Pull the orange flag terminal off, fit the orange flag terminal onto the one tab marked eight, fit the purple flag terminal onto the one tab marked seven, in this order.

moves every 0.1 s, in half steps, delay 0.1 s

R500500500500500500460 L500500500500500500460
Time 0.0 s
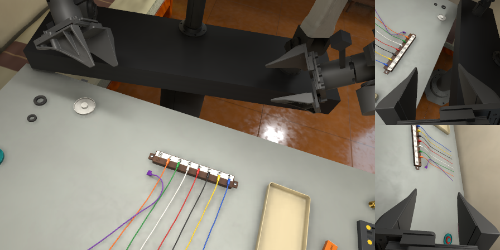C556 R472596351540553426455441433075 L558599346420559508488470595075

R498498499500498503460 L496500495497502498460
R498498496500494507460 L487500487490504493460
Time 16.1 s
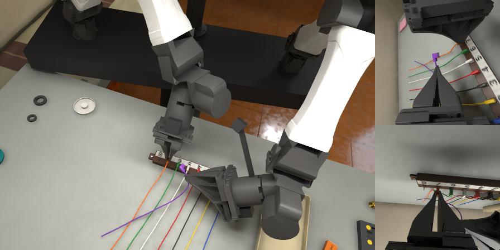C556 R512640320486574434594490468004 L518630304415552503540562567000

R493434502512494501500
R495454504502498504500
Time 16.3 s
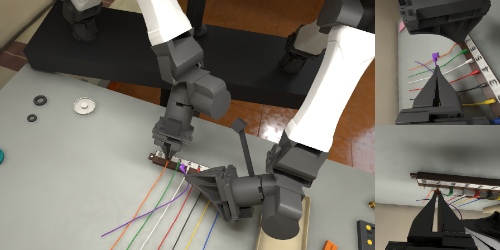C556 R512639320487577438595491469005 L518630304415552503540562567000

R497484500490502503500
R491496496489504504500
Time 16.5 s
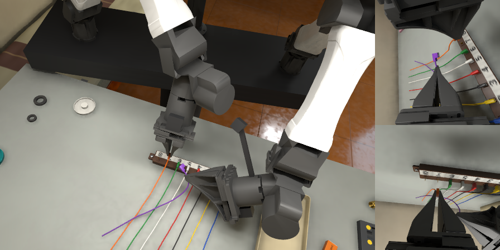C556 R513635321488578439595492470005 L518630304415552503540562567000

R493496500
hold
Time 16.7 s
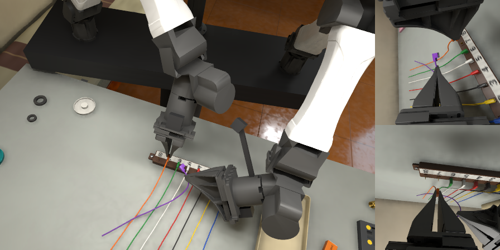C556 R512635320486576437595492469004 L518630304415552503540562567000

hold
R492492504500498497500
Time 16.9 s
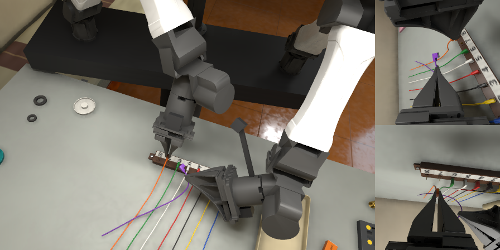C556 R512635320485576436595492469004 L518630304415552503540562567000

R484492508499498494500
R481492515499498492500
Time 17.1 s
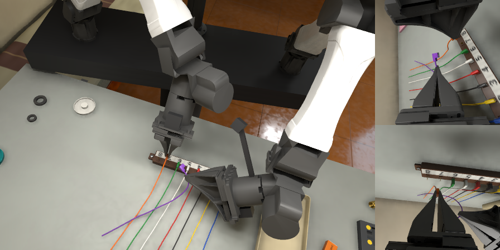C556 R511635320486576436595492469004 L518630304415552503540562567000

R477494517499498492500
R477506513501500496500
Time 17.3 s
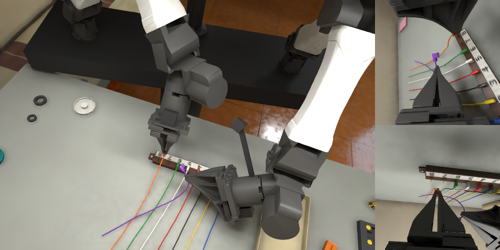C556 R510635322488576436595490470004 L518630304415552503540562567000

R484518505503500500500
R495512496503500500500
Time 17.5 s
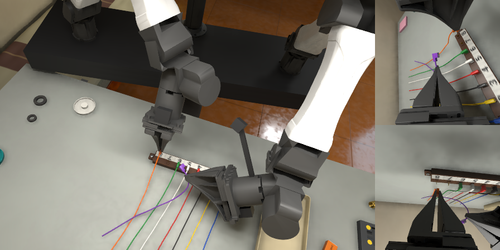C556 R507637323488577437595489469004 L518630304415552503540562567000

R503506490501500498500
hold
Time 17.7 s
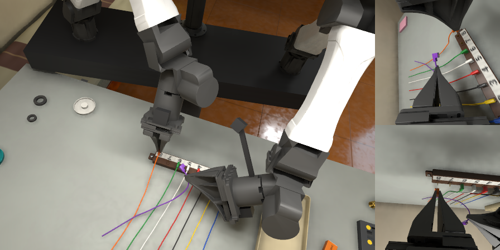C556 R507637323489577437595489469004 L518630304415552503540562567000

R503506492
hold
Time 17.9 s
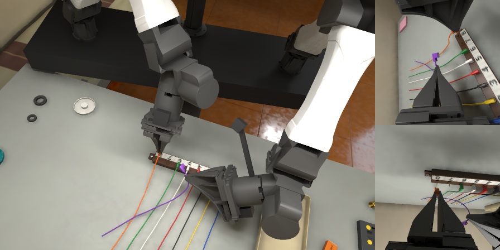C556 R507637323489577437594489469004 L518630304415552503540562567000

R502502494
hold
R500506493500502500500
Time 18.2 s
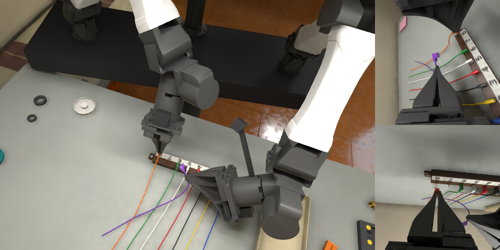C556 R507637322488577437594489469004 L518630304415552503540562567000

R499508489502502501500
R497510488
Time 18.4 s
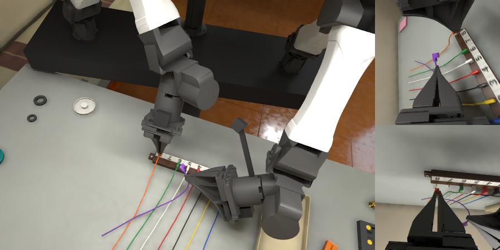C556 R507638322488577438594489469004 L518630304415552503540562567000

R496508489502502501500
R499508492502502501500
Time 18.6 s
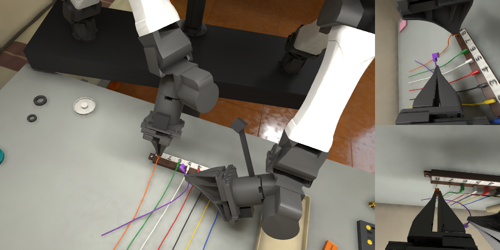C556 R506638321487577438594490468004 L518630304415552503540562567000

R499508492
hold
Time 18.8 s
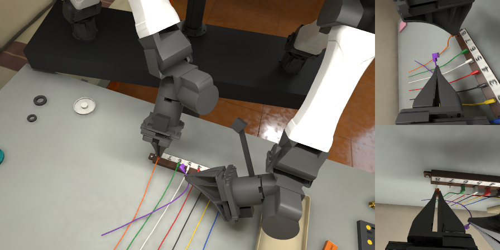C556 R506639321487577438594490468004 L518630304415552503540562567000

hold
hold
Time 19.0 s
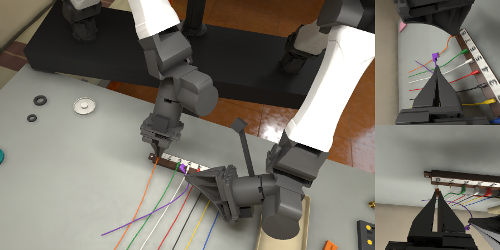C556 R506639321487578438594490468004 L518630304415552503540562567000

R498508499502500501500
R495514504503500502500
R493522510506500505500
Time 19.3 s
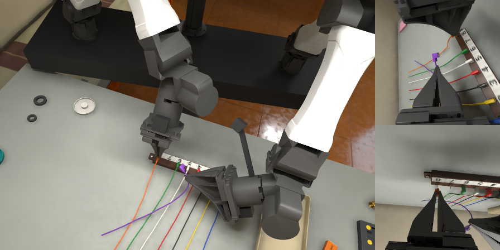C556 R506639321487578438594490468004 L518630304415552503540562567000

R489526514508500506500
hold
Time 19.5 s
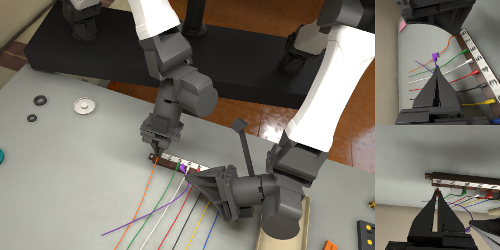C556 R506640321486578439594491468004 L518630304415552503540562567000

R487524510
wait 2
R490540513510502500500
R489558514512504497500
R489570514518504496500
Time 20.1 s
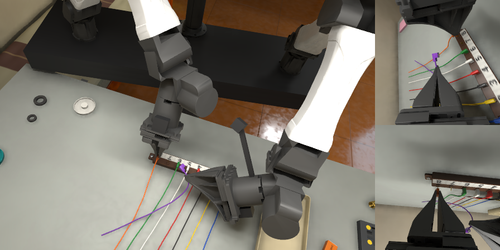C556 R506640321487578439594491467004 L518630304415552503540562567000

R488586516521504496500
R482604527524504498500
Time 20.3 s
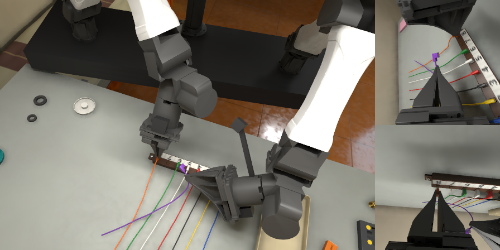C556 R506641321487579440594490467004 L518630304415552503540562567000

R478616536524504501500
R477614543520504503500
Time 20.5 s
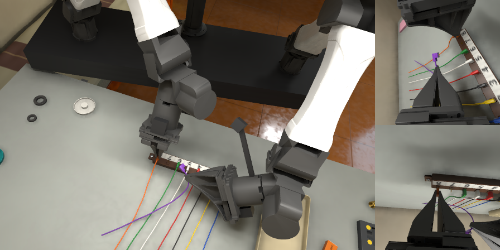C556 R506642321488580441594490467004 L518630304415552503540562567000

R478610549518502503500
R475614546520502503500
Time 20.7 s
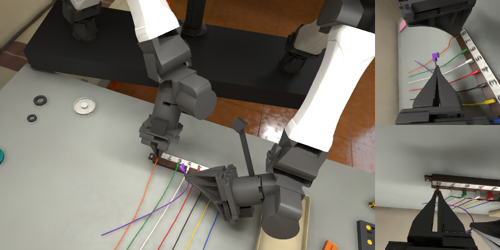C556 R506642321487579440594490467004 L518630304415552503540562567000

R475606539526502502500
R485572526522502501500
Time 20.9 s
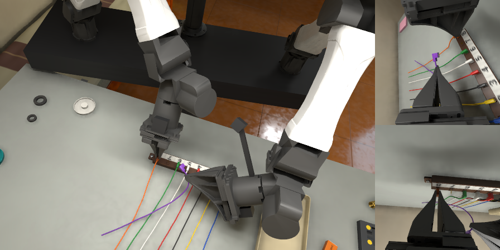C556 R506643321487577438594489467004 L518630304415552503540562567000

R496532512512500501500
R503500502503498500500
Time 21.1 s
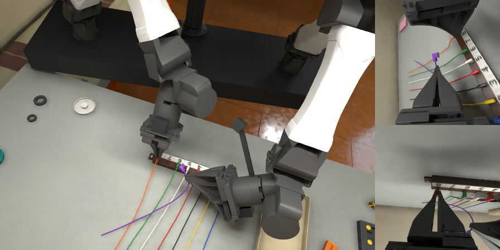C556 R506642321487578438594490467004 L518630304415552503540562567000

R506474495496498499500
R509472494
R506472492
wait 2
R508474493496498499515
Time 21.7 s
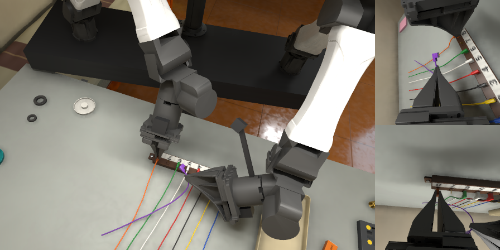C556 R506641321486577438594490467004 L518630304415552503540562567000

hold
hold
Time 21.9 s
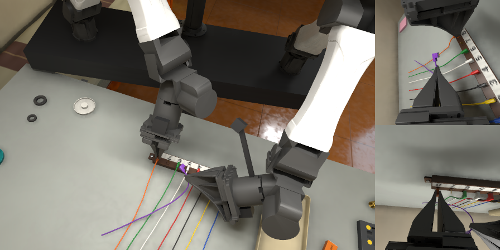C556 R506641321487577438594490468004 L518630304415552503540562567000

hold
R504470491495498496500
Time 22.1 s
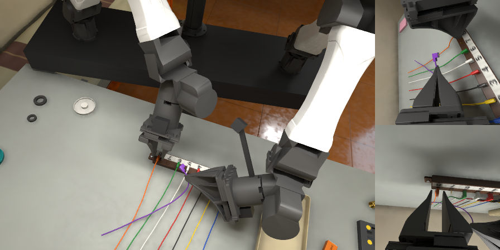C556 R506641322486577438594491468019 L518630304415552503540562567000

R501464488496500495500 L503508500
R502462491498496493500 L499510504502502501500
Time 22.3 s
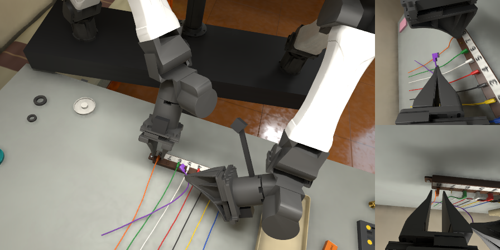C556 R506640321487577438594490468019 L518630304415552503540562567000

R494464495500492490500 L493512510498504503500
R490466497501484483500 L489508511487508507500
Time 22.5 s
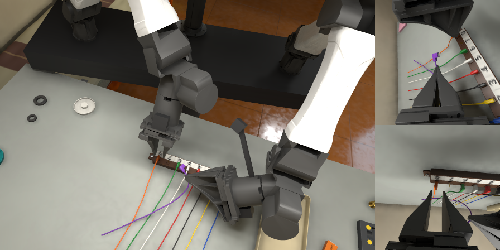C556 R507637320489577437594488469019 L517631304415552503540562567000

R487470497501480476500 L485510516479514511500
R488472499501476473500 L481508518475516513500
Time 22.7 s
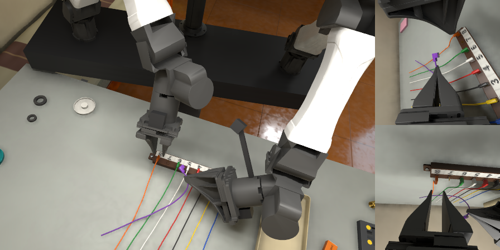C556 R506634320495577437595483473019 L517631304414551502540566564000

R492472497501474473500 L479506517471518515500
R492470497499472472500 L479506517469518517500
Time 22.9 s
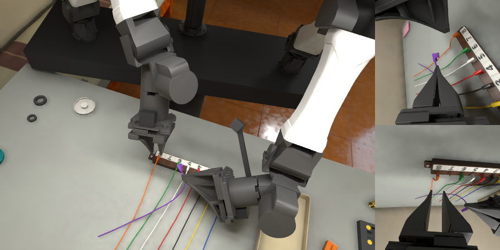C556 R505632320507578438595475480019 L515631305412547501540573556000

R491470496499472472500 L479508517469518517500
R488472496499474472500 L479508517468518516500
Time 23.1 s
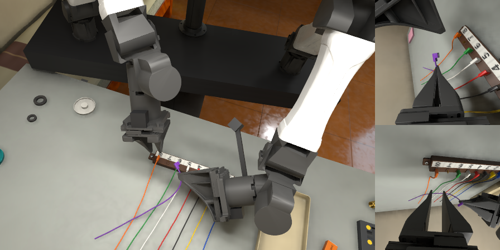C556 R504630319520577439594467488019 L513630306410543501539581545000

R489474494499474472500 L479508517469518514500
R489476494500474470500 L479508517469520514500
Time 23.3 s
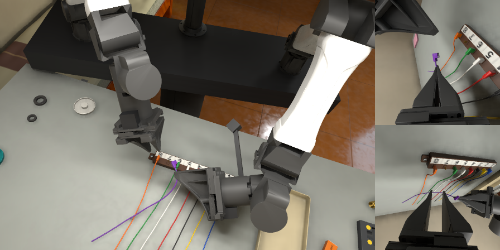C556 R503627319532575442591458497019 L511630306408538501536587533000

R489480491502474471500 L479510517471518515500
R489480491502474471500 L483508512475516513500
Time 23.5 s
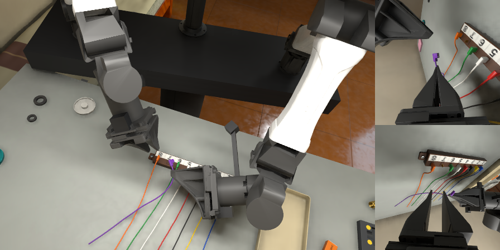C556 R502626319544572446586450504019 L509630307406534502534592521000

R489482491501474473500 L485504506480512510500
R490482490501476473500 L489500504487508507500
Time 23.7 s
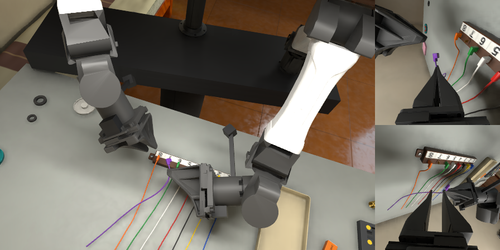C556 R501624318556567452580441511019 L507631308405530504530595511000

R494484488499478474500
R504490488499482479500
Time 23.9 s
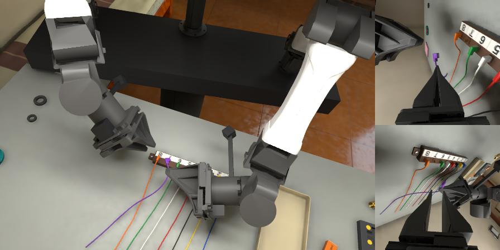C556 R500622318566562457573434517019 L506630308404528505529596506000

R517498488499488484500
R521506489502494491500
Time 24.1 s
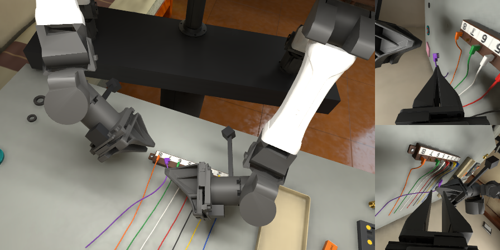C556 R500621318573557462567429521019 L506630308404528504528596505000

R515508487500498497500
R513508490
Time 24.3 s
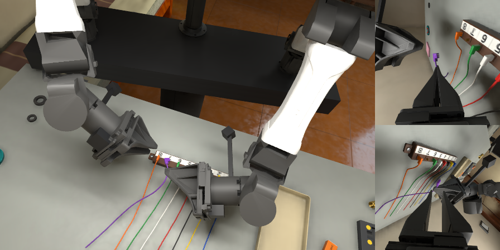C556 R502622317575555464564427522019 L506630308404528504528596505000

hold
hold
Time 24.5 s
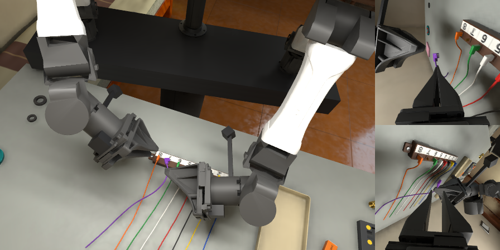C556 R502622316575555464564427522019 L506630308404528504528596505000

hold
R503506500501502496500
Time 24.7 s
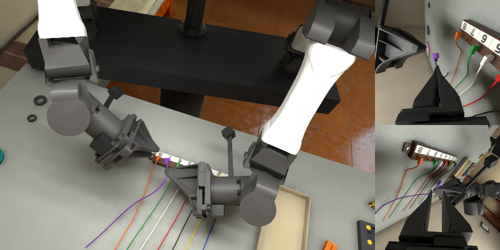C556 R503623316575555464564427522019 L506630308404528504528596505000

R502512501502506491500
R510518507505508484500
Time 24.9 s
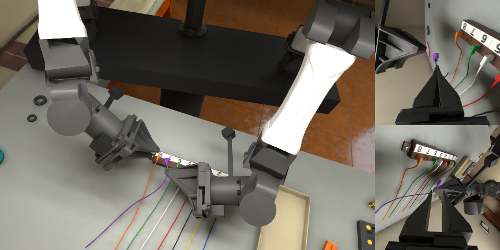C556 R503623316576554463563426522019 L506630308404528504528596505000

R519520512504508478500
R521520509504506478500
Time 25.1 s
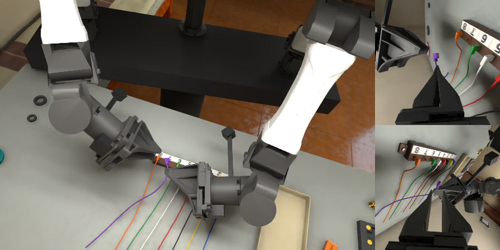C556 R504624316578550461560422520019 L506630308404528504528596505000

R520518503503506482500
R521512496502504491500
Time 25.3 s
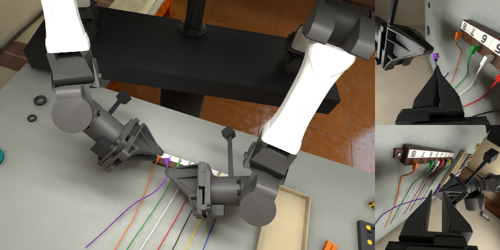C556 R505625316580544459555418518019 L506630308404528504528596505000

R520508493501502496500
R516510492
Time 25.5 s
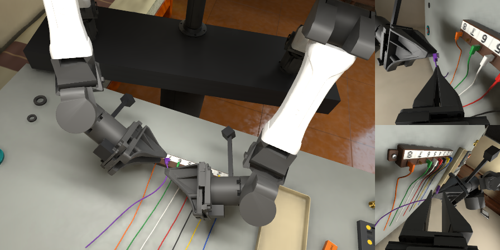C556 R507626315580542458553417517019 L506630308404528504528596505000

R512510491500500500500
hold
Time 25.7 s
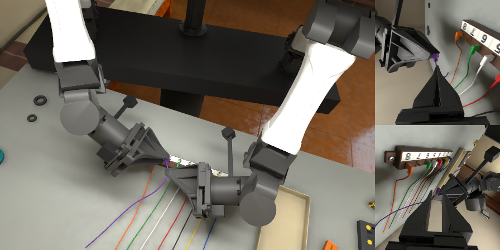C556 R508627315580542458552416516019 L506630308404528504528596505000

hold
hold
R506500495498500499481
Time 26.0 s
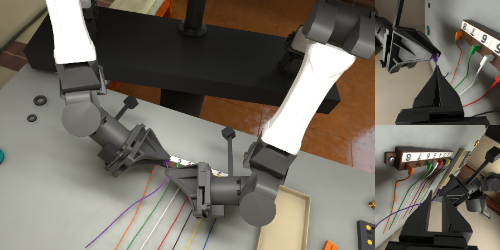C556 R509627315580542458552416516019 L506630308404528504528596505000

hold
hold
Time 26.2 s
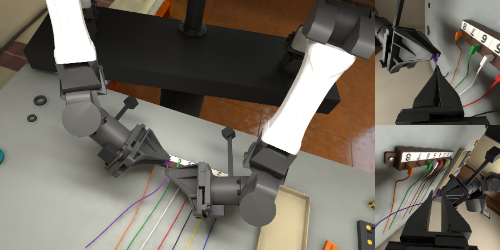C556 R509627315581542458552416517006 L506630308404528504528596505000

hold
hold
hold
